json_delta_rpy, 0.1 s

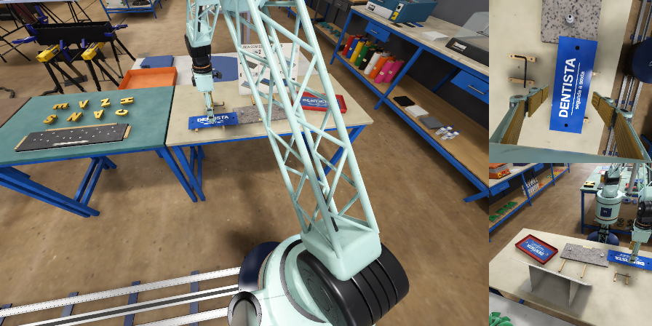R 871 273 958, 0 0 -100, -100 0 0, 116. Base. Camera 52 199 1565, 57 -9 -81, -15 -99 0

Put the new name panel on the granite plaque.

{"arm": {"position": {"x": -0.2, "y": -1.1, "z": -10.1}, "grip": 0.72}}
